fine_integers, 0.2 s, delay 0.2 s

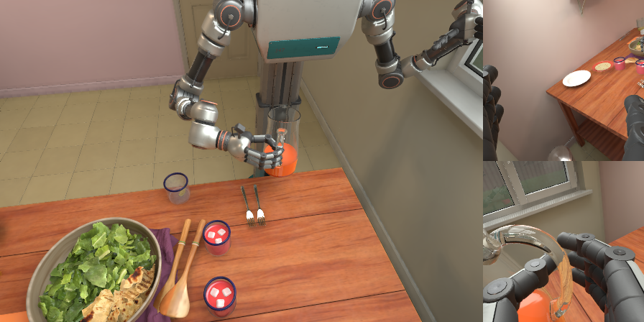R 528 -178 298, 39 92 -8, 90 -40 -16, 8, tips 0 -14 144, 23 3 144, 0 11 146, -23 13 148. L 337 434 500, 80 -60 -7, -57 -72 -40, 126, tips 0 76 145, 23 -74 147, 0 -74 147, -23 -74 147. Base. Camera 1084 -361 890, -67 9 -73, 14 99 -1
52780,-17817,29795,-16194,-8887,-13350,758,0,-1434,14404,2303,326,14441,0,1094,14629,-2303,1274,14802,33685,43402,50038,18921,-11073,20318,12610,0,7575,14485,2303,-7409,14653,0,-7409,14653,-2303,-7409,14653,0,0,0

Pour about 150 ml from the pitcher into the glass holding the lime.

51696,-26865,31386,-17223,-8135,-14823,0,0,1207,13017,2303,160,14384,0,-508,13925,-2303,-1503,13363,33625,43428,50016,18925,-11076,20321,12610,0,7576,14485,2303,-7410,14652,0,-7410,14652,-2303,-7410,14652,0,2,1
